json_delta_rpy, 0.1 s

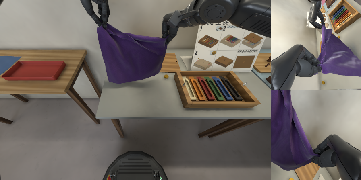R 591 -133 256, 30 -2 -96, 86 45 26, 0, tips 14 38 126, 22 50 125, 4 47 126, -13 47 122, -28 49 109. L 593 125 320, 31 -2 -95, -27 96 -11, 0, tips 15 -39 126, 21 -53 126, 4 -49 127, -13 -47 122, -27 -49 110. Base. Head 0 43. Camera 161 0 469, 60 0 -80, 0 -100 0

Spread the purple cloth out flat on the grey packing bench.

{"right": {"position": {"x": 15.8, "y": -1.0, "z": -4.2}, "rotation": {"roll": -0.9, "pitch": -1.7, "yaw": 3.0}}, "left": {"position": {"x": 14.6, "y": 0.4, "z": -3.1}, "rotation": {"roll": -0.4, "pitch": -1.9, "yaw": 1.1}}}
